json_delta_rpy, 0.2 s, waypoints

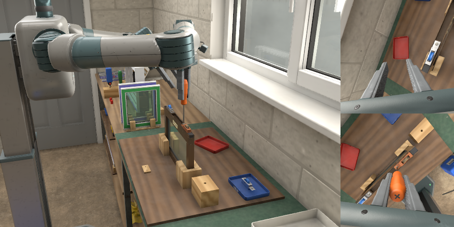R 545 -194 374, 0 0 -100, -81 -59 0, 27. L 597 68 356, 52 -17 -83, -78 -49 -39, 46. Base. Camera 122 -1388 782, 27 89 -36, 95 -30 -1

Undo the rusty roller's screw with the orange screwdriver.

{"right": {"position": {"x": 0.3, "y": -0.2, "z": -3.0}, "rotation": {"roll": 0.5, "pitch": -0.2, "yaw": 34.0}, "grip": 0.13}, "left": {"position": {"x": 0.2, "y": -0.1, "z": 0.0}}, "base": {"forward": -0.1, "left": 0.0, "turn_left": 0.0}}
